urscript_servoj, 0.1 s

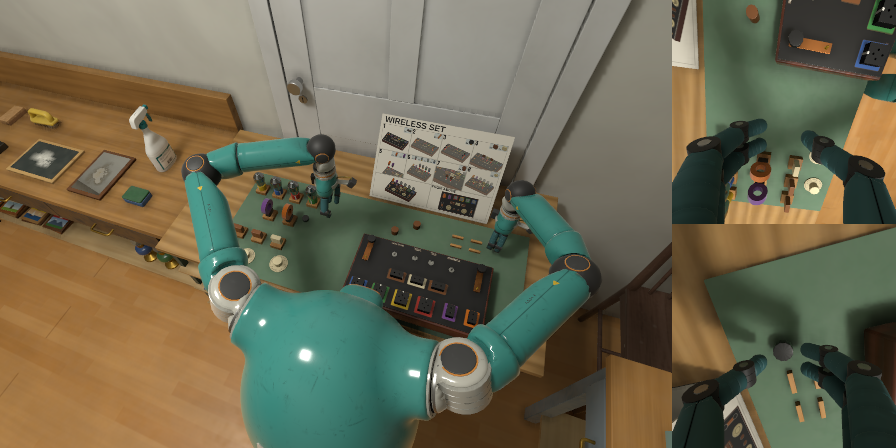R joints 88 57 -87 68 -82 73 38, 576 -306 56, 0 0 -100, -99 17 0, 35, tips 0 -27 145, 12 26 146, -12 26 146. L joints 98 68 -73 111 -78 89 -109, 433 190 216, 0 -1 -100, -99 -12 0, 36, tips 0 27 145, 12 -26 147, -12 -26 146. Torso joints 470. Base. Camera -171 -143 1118, 50 27 -82, 36 -93 -8
servoj([1.5350, 0.9967, -1.5113, 1.1833, -1.4373, 1.2767, 0.6652]) # right
rq_move(183) # right
set_thumb([0.000, -0.027, 0.145]) # right
set_index([0.012, 0.026, 0.146]) # right
set_middle([-0.012, 0.026, 0.146]) # right
servoj([1.7179, 1.1931, -1.2686, 1.9354, -1.3667, 1.5616, -1.8944]) # left
rq_move(182) # left
set_thumb([0.000, 0.027, 0.145]) # left
set_index([0.012, -0.026, 0.147]) # left
set_middle([-0.012, -0.026, 0.146]) # left
set_torso([0.470])
set_base([0.000, 0.000, 0.0000])

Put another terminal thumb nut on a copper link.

servoj([1.5232, 0.9918, -1.5125, 1.1741, -1.4413, 1.2653, 0.6609]) # right
rq_move(182) # right
servoj([1.7190, 1.1907, -1.2693, 1.9338, -1.3673, 1.5627, -1.8927]) # left
set_base([0.000, 0.000, -0.0001])
